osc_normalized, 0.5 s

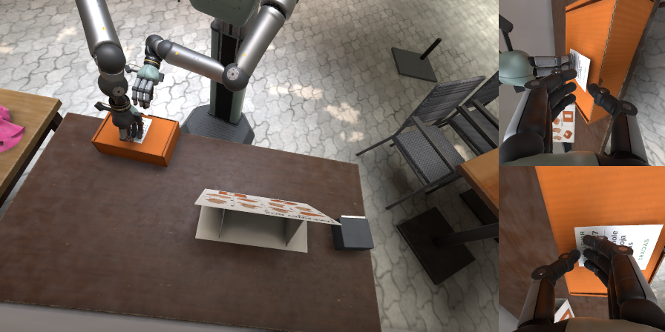R 645 -85 104, 10 2 -99, -97 -20 -10, 3, tips 0 -11 145, 23 10 147, 0 10 147, -23 10 147. L 506 -120 128, 85 19 -49, -48 -12 -87, 17, tips 0 18 145, 23 -16 147, 0 -16 147, -23 -16 146. Base. Camera 999 395 883, -49 -4 -87, -36 92 16

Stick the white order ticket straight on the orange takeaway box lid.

[0.000, -0.004, 0.004, 0.000, 0.000, 0.000, 0.89, 0.000, 0.000, 0.000, 0.000, 0.000, 0.000, 0.000, 0.000, 0.000, 0.000, 0.000, 0.000, -0.083, 0.212, 0.069, 0.000, 0.000, 0.000, 0.54, 0.000, 0.040, 0.005, 0.000, -0.043, 0.000, 0.000, -0.046, -0.006, 0.000, -0.045, -0.001, 0.000, 0.000, 0.000]
